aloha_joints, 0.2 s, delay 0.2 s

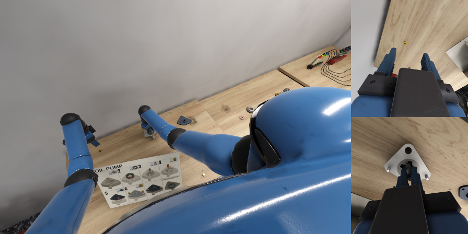R joints -13 35 43 0 -78 -21, 609 -98 57, 0 0 -100, 56 -83 0, 12. L joints 3 35 61 0 -96 -76, 640 246 158, 0 0 -100, -96 -29 0, 62. Torso joints 845. Base. Head -28 55. Camera 94 -34 910, 51 -27 -82, -47 -88 0
[0.053, 0.615, 1.064, -0.001, -1.674, -1.334, 0.66, -0.219, 0.608, 0.754, -0.002, -1.358, -0.369, 0.13, 0.845, 0.000, 0.000, 0.000, -0.488, 0.959]

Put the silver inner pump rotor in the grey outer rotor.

[0.053, 0.616, 1.062, -0.001, -1.674, -1.334, 0.66, -0.219, 0.611, 0.747, -0.002, -1.354, -0.369, 0.24, 0.845, 0.000, 0.000, 0.001, -0.486, 0.959]
